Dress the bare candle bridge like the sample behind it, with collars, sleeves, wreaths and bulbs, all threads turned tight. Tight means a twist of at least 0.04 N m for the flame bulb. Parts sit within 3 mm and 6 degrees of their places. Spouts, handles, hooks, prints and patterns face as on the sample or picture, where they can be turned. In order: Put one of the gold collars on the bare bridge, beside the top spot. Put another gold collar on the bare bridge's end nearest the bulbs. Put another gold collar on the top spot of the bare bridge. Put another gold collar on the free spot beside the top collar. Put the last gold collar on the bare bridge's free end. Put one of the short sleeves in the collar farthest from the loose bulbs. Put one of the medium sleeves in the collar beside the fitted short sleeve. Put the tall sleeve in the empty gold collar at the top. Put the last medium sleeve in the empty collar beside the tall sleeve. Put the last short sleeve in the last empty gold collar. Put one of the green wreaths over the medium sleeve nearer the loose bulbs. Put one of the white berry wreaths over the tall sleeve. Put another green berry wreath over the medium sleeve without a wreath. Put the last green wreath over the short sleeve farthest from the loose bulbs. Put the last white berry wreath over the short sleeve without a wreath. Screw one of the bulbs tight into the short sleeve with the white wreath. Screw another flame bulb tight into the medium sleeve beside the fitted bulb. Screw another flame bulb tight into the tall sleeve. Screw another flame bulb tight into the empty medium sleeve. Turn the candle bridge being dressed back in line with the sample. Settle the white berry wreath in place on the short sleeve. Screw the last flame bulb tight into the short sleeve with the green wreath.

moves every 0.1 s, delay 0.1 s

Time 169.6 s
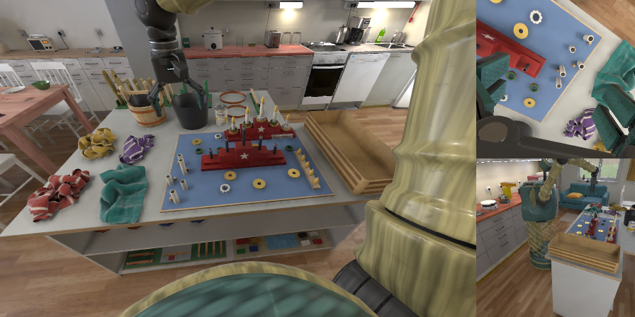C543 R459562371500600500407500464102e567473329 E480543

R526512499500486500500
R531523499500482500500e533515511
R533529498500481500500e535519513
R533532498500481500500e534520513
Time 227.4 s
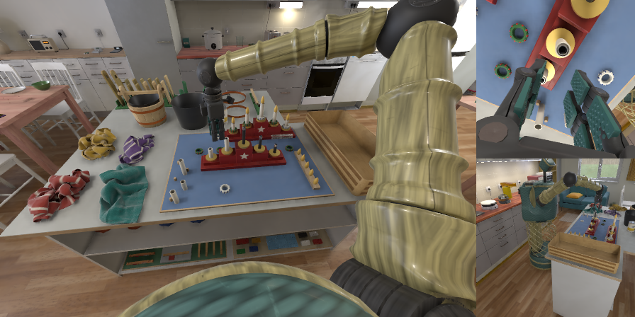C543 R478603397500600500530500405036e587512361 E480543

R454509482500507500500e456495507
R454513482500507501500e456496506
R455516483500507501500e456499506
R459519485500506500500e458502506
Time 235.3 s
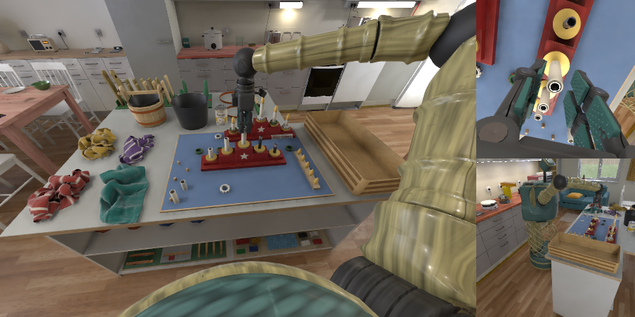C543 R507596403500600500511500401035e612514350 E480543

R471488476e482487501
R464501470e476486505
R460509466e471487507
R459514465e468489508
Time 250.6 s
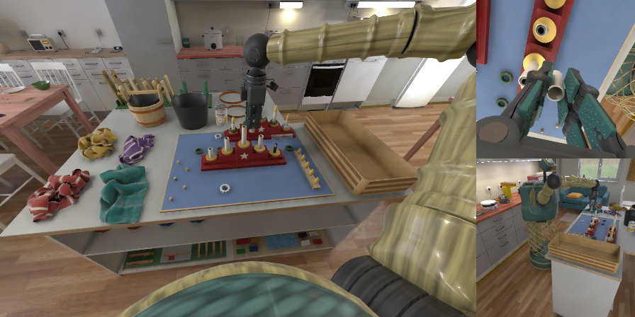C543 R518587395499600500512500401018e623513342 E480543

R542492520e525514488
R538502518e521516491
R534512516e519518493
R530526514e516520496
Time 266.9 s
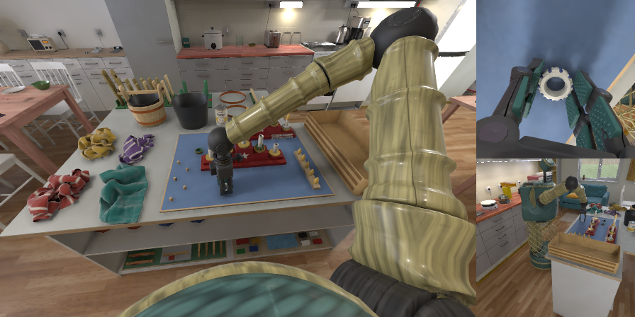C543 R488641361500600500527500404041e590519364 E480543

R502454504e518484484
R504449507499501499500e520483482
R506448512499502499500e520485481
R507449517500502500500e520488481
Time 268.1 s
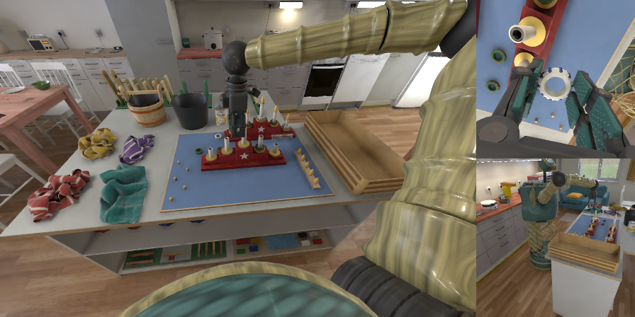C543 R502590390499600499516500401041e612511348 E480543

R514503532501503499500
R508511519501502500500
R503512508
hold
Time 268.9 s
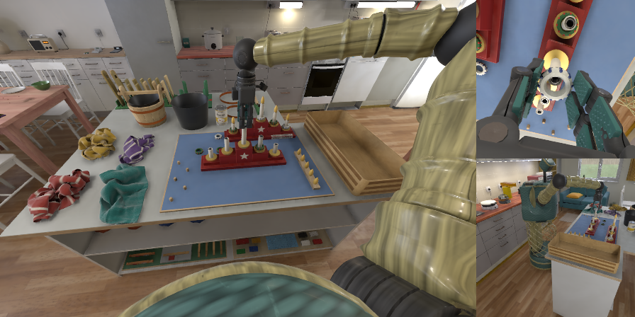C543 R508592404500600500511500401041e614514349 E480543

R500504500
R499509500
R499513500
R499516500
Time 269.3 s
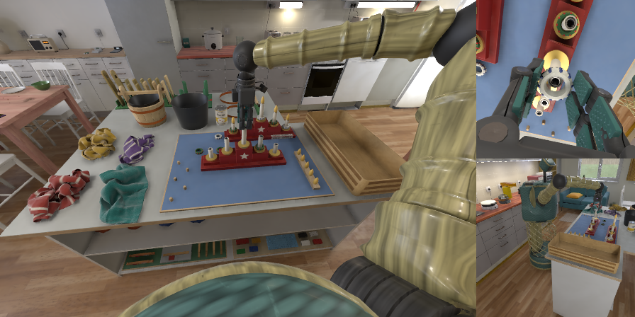C543 R508594404500600500511500401041e613515350 E480543

R500523499e500510506
R500530499e499512508
R500533500e498512508
R500532500e498511508
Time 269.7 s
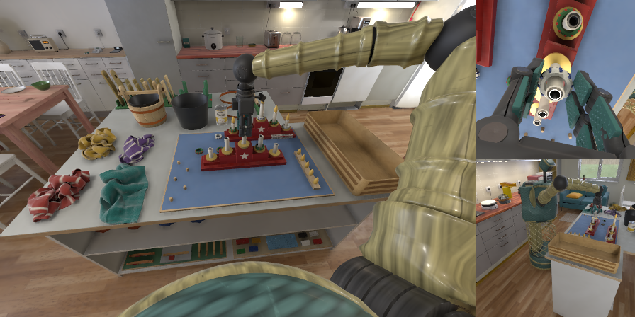C543 R508604404500600500511500401041e613518352 E480543

R500526499e498509507
R499517499e499506504
R499508499
hold
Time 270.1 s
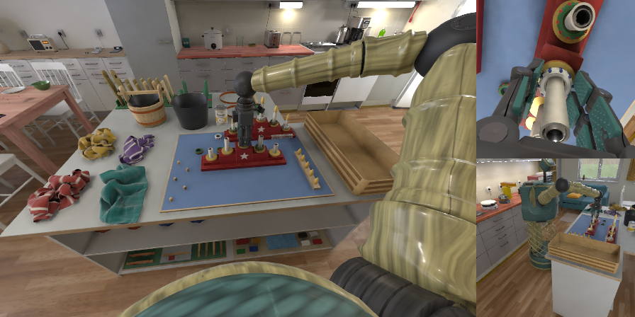C543 R508615404500600500511500401041e612521355 E480543

R500499500
hold
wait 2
R499500499500500500517
hold
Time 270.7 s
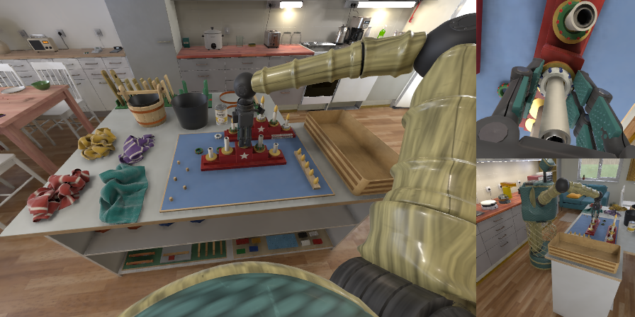C543 R508615404500600500511500401041e612522355 E480543

hold
R500499500
R500494500
R500486500
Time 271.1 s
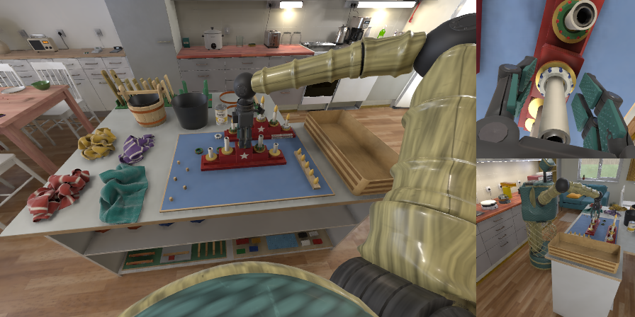C543 R508615404500600500511500401058e612522355 E480543

R499474500
R499462499e502488492
R497453501500497500500e501487492
R494451503500492499500e497487494
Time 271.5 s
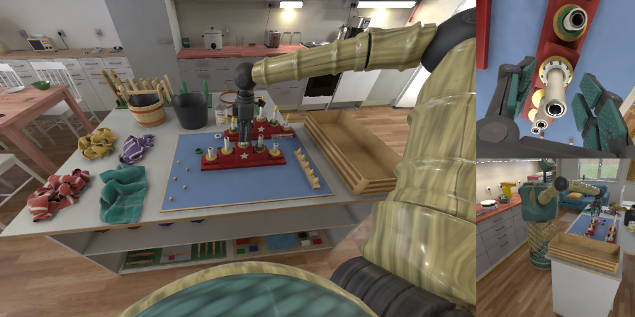C543 R508605404500600500511500401058e613518352 E480543

R490460506500487499500
R486472509500483500500
R482485511500478500500
R480496513500474500500
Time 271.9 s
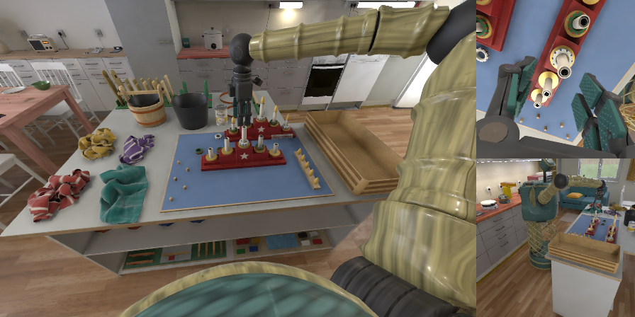C543 R504588406500600500529500404058e610514352 E480543

R478505515500472499500e479509517
R477512516500470499500
R477517515500470500500
R477521514500470501500
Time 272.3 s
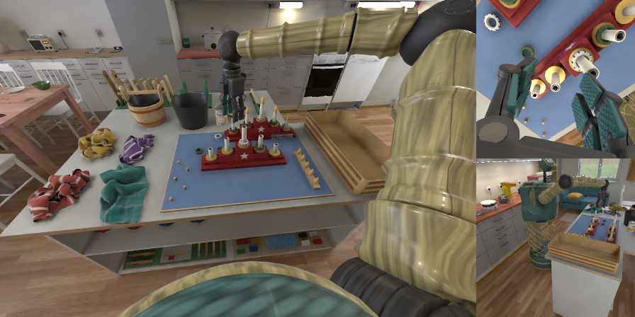C543 R495589413501600500565499424058e601516358 E480543

R478526514501472501500e481518518
R479531514501473500500e482521518
R482536512501476500500e483521517
R484540510500479501500e484520515
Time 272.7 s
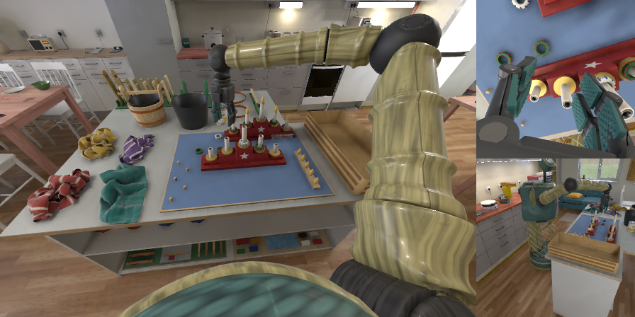C543 R486600419501600500591499458058e592523366 E480543

R487543508500483501500e487522514
R489547507501486500500e488525514
R492548505501490500500
R495547503500494501500
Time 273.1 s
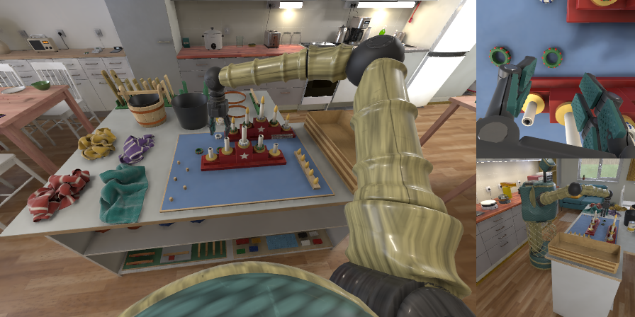C543 R480619423501600500599499484058e585533372 E480543

R497540501500497501500
R499529500e497513505
R499516500501499500500e500509503
R500506499
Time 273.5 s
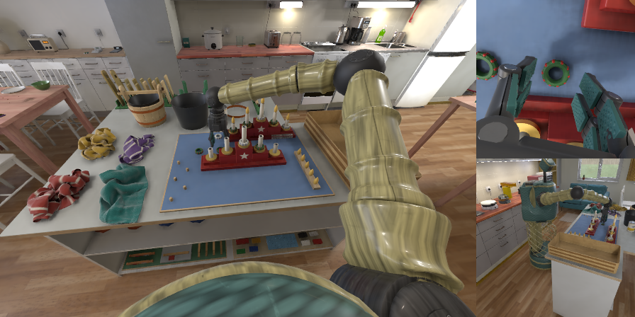C543 R479636424500600499599500490058e582540376 E480543

hold
hold
hold
R499500500e496494499
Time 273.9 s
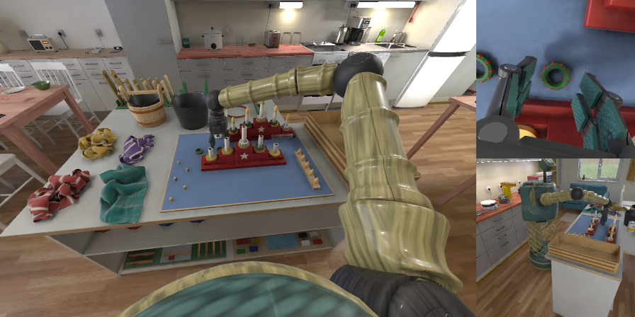C543 R479638424500600500600500491058e582542376 E480543

Re489480496
Re484469493
Re481466491
Re479468491
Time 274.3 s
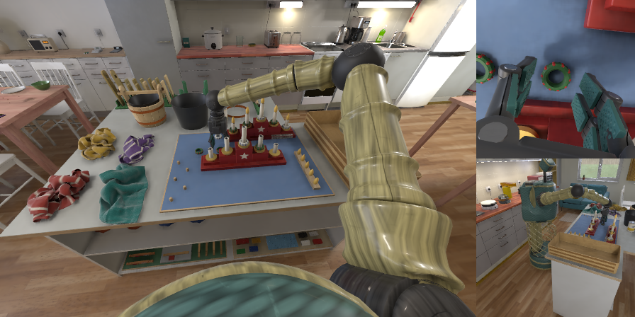C543 R479638424500600500600500491058e578534375 E480543

R501500500e478469490
Re477471490
Re475472489
Re473473489
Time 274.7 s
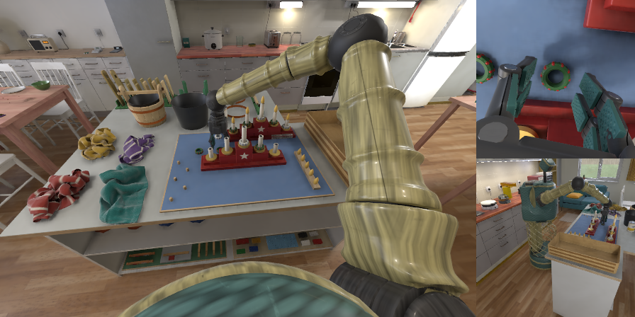C543 R479638424500600500600500491058e569521370 E480543

Re473475489
Re481484492
hold
hold
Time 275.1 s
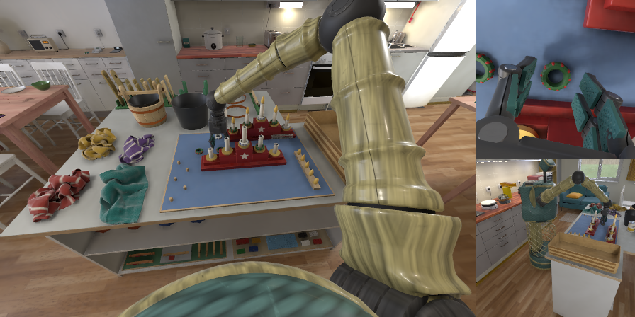C543 R479638424500600500600500491058e559511366 E480543

hold
hold
R499507500
R500514500500501500500
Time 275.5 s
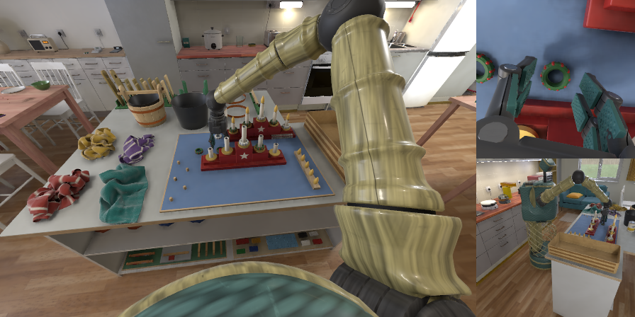C543 R479637424500600500600500491058e559511366 E480543

R500516500
R500512500
R499506499
R499502499
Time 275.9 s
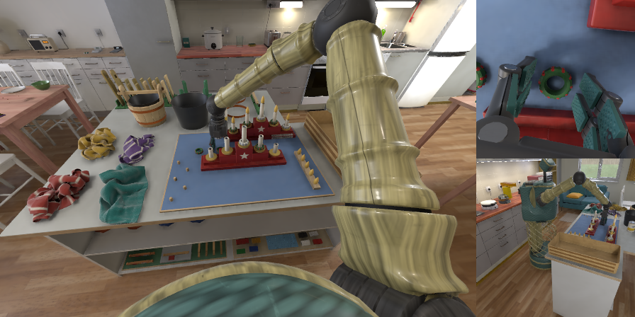C543 R479643424500600500599500490058e557514368 E480543

hold
hold
R500500500500500500480
hold
hold
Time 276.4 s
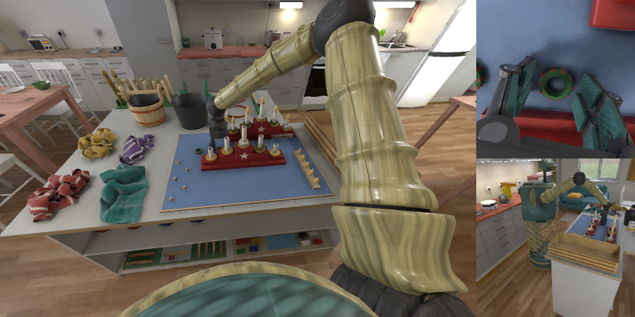C543 R479644424500600500599500490058e557514368 E480543

hold
R500498500
R500491499
R500481499500500500497
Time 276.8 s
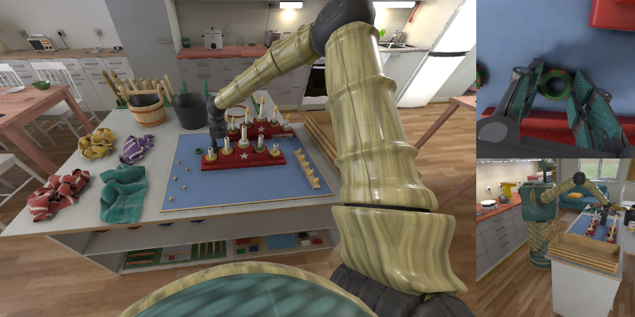C543 R479644424500600500599500490041e557514368 E480543

R500468499500501500500
R500457498500503499500
R501449496500506499500
R503447494500509500500
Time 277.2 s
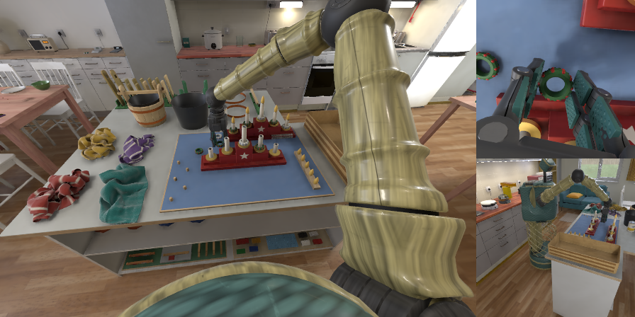C543 R479631423500600500599500488041e559507363 E480543

R505449491500514500500
R506455488500518500500e509473478
R506462485499523500500
R507471482499527500500
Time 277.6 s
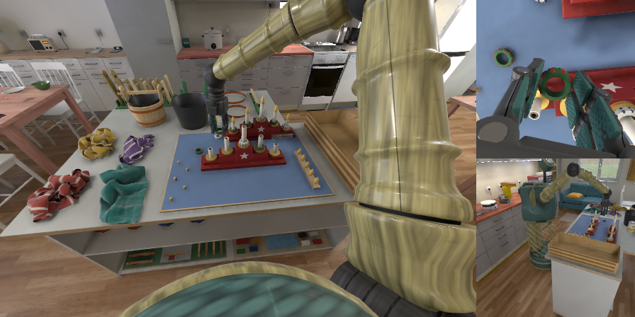C543 R481610420500600501595500469041e564495354 E480543

R509480481500530499500
R510487479500532499500
R510493478500534500500
R510498479499534500500
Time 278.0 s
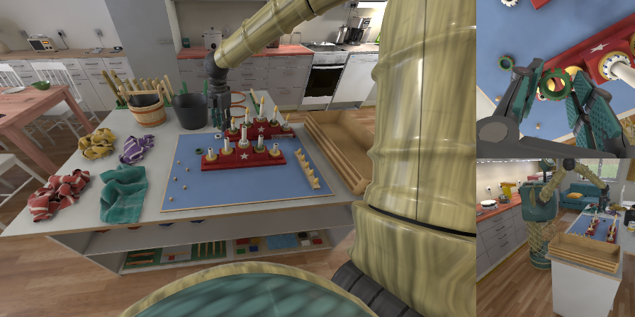C543 R484601412500600500573500431041e563483343 E480543

R510503481499531500500
R508507484500526500500
R505511488500517499500
R502512493500509499500
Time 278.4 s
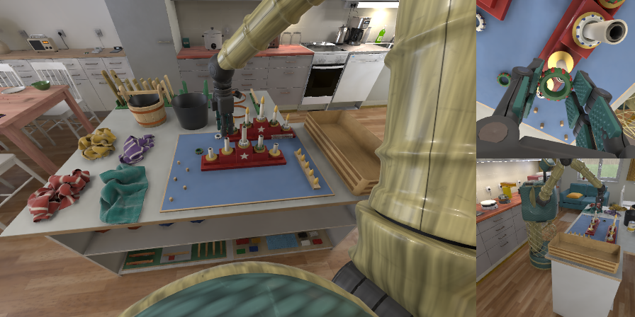C543 R489601403500600500535500406041e559475333 E480543

R501509498500504500500
hold
hold
hold
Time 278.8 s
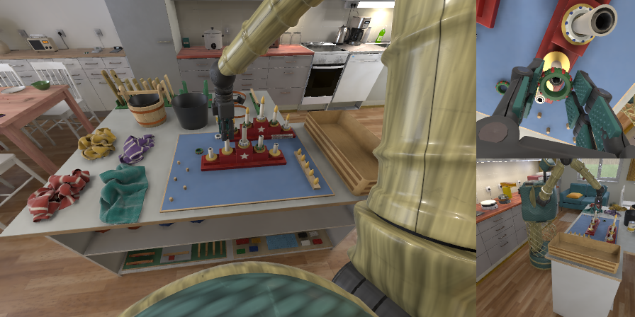C543 R489605402500600500526500404041e556475333 E480543

R499504500
R500508500
R501511500
R500512499
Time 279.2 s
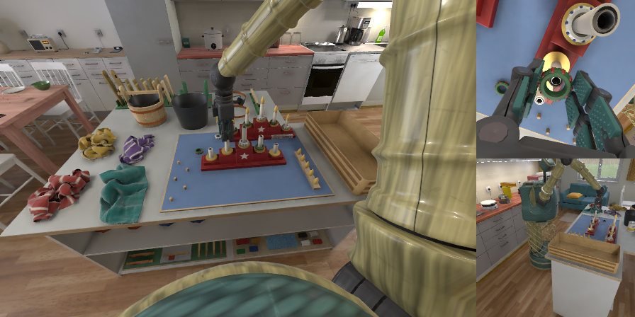C543 R489607402500600500527500404041e556475334 E480543

R500517499
R500523500
R500527500
R500527500
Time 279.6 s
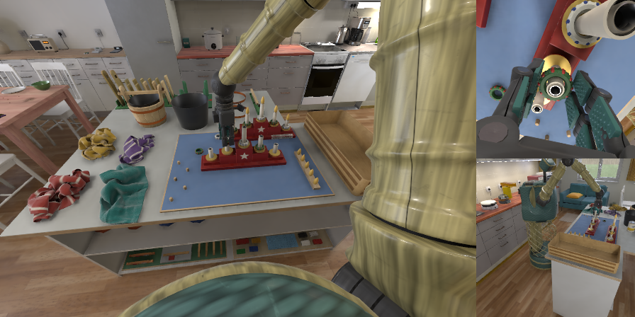C543 R489614402500600500527500404041e554478337 E480543

R500521500
R500514500
R500506500
hold
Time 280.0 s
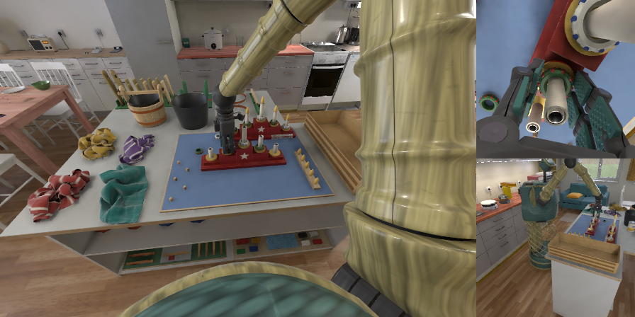C543 R490623402500600500527500404041e550481341 E480543

hold
R499500499500500500517
hold
hold
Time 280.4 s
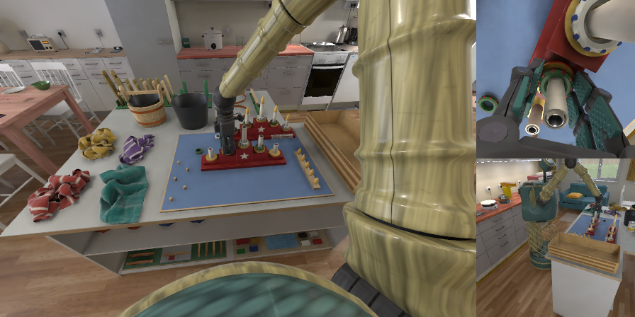C543 R489624402500600500527500404045e550481341 E480543

hold
R500498500
R500490500
R500479500
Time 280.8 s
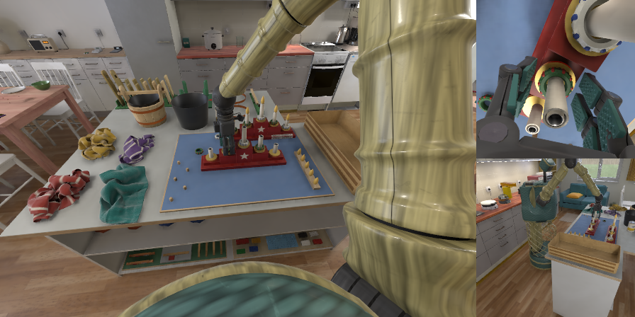C543 R490623402500600500527500404058e550481341 E480543

R498464500500501500500
R495455502500503500500
R488460506500508500500
R481472509499513499500
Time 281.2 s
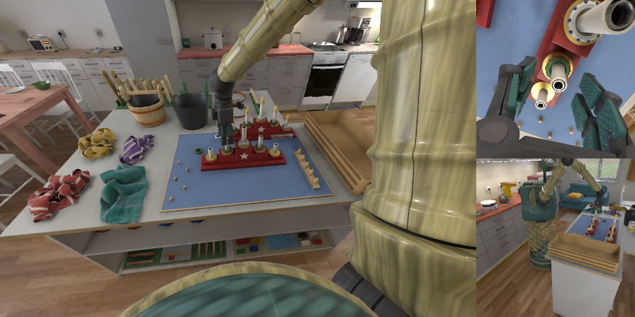C543 R488608403500600501523501403058e553476335 E480543

R473489513499517499500
R468503516500520500500
R466514518500522500500
R465521518500523500500
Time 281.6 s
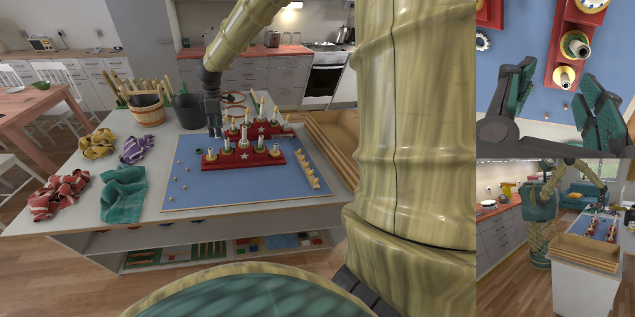C543 R476604409500600500497500400058e542476334 E480543

R465526517501523500500
R466529517501523500500
R468532516501522501500
R471536515501520501500
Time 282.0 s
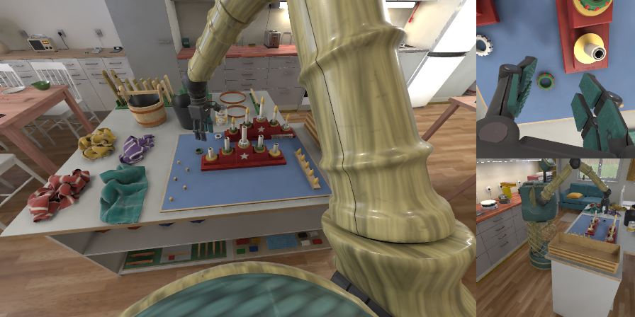C543 R462616416501600499463500407058e522484340 E480543

R476541513501516500500
R481542509500513500500
R489535505500508501500
R496524503501503501500
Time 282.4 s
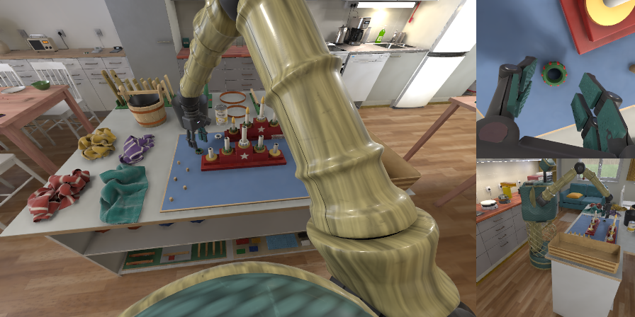C543 R452633421501600499443500418058e507497346 E480543

R500511501
R500504499
hold
hold
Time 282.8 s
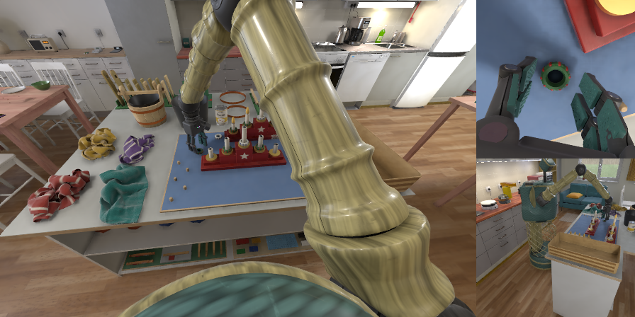C543 R451637421500600500442500418058e504501348 E480543

hold
hold
hold
R501499500
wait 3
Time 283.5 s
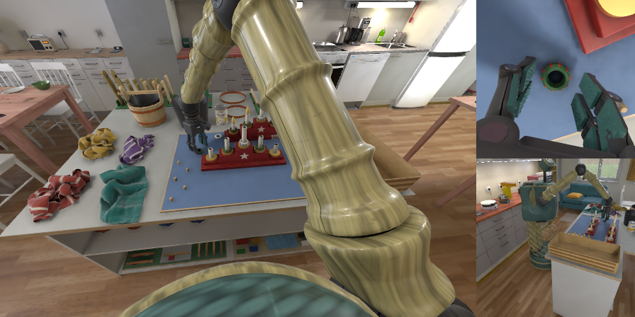C543 R451637421500600500442500418058e505500348 E480543

R500508500
R500514500500501500500
R499516500
R499512500
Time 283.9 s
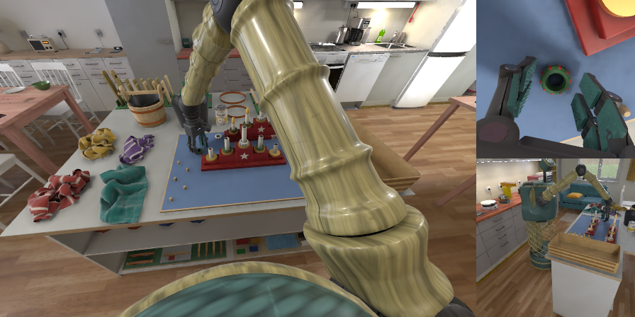C543 R452640421500600500442500419058e504502349 E480543

R500507500
hold
R500500500
hold
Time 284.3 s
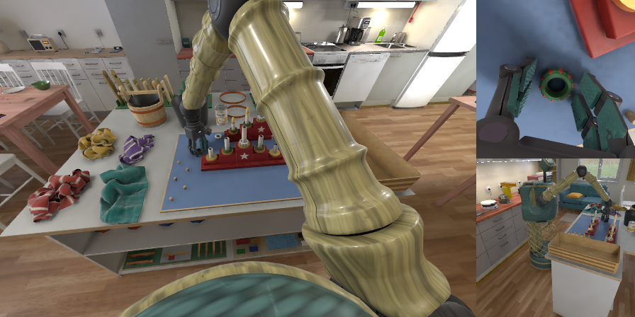C543 R451644422500600500442500419058e503504350 E480543

R500500499500500500481
hold
hold
hold
R500498500500500500496
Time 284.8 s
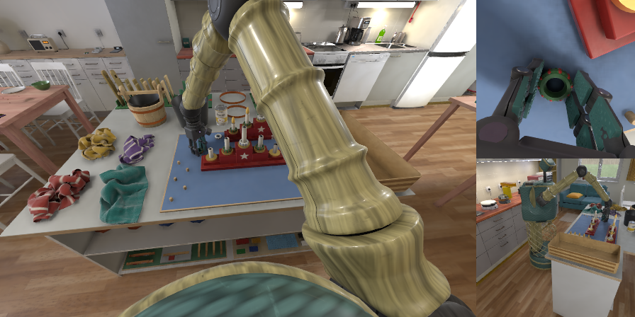C543 R451644421500600500442500419041e503504350 E480543

R500492500
R500483499500499500500
R502471497500497500500
R504461495500495500500
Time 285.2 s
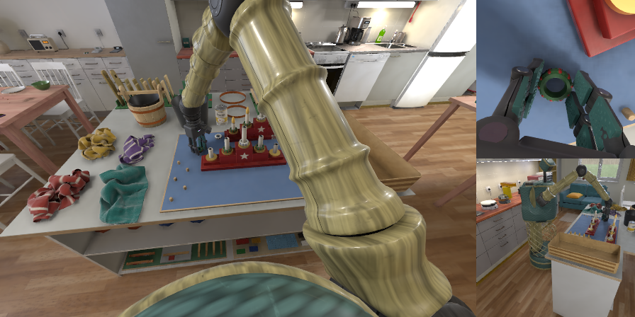C543 R452641421500600500442500419041e504502349 E480543

R509457490500491500500
R513459485500486500500
R518465480499481499500
R521472477499477499500
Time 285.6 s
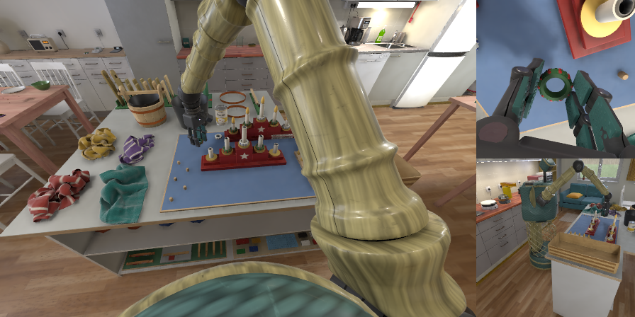C543 R455624417500600501454500411041e512491342 E480543

R523480474499475500500
R524487473500474500500
R523495475500475500500
R519502478499478500500
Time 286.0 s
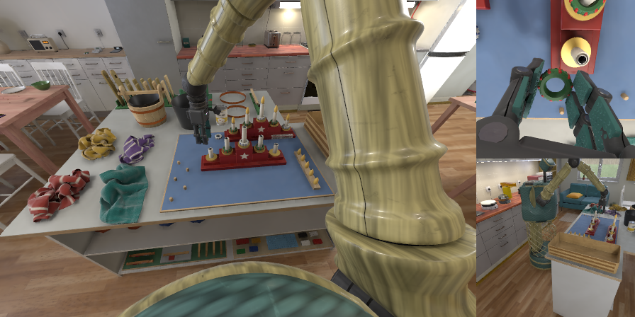C543 R465614407500600501488501401041e527481337 E480543

R513509485499486499500
R507512492499493499500
R502509497
hold
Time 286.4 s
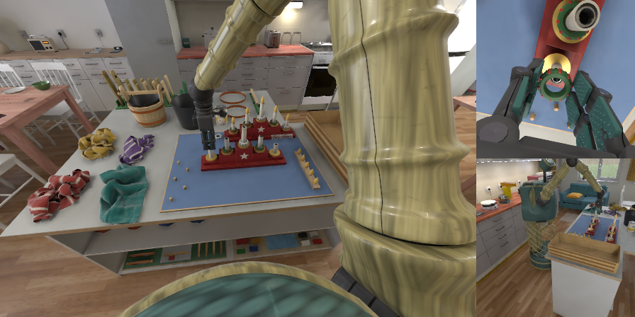C543 R471617400500600500511500401041e535479337 E480543

hold
hold
R500504500
R500508500
